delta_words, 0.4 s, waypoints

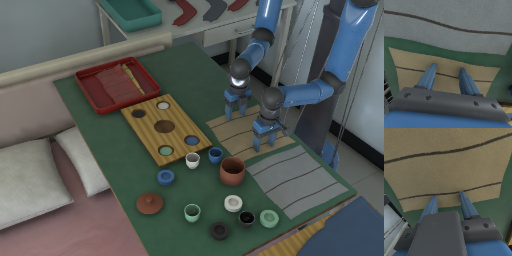R 195 1082 1276, 0 100 0, -88 0 -47, 54. L 286 1081 1100, 0 100 0, -89 0 -46, 54. Base. Camera 1097, 1 67 74, 100 -2 0

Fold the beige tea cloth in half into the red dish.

R down 4 tipaway 0 close 8 L down 5 tipaway 0 close 8 B500500500
